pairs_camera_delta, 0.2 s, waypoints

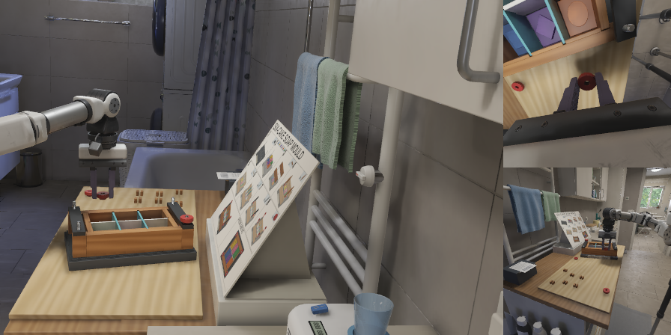R -369 64 1398, -7 96 25, -96 1 -29, 29. Camera 552, 7 -97 -25

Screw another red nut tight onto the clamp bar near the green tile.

position x=+11 y=+0 z=-41 rotation rx=+1.0 ry=-15.1 rz=-3.7 grip=-29
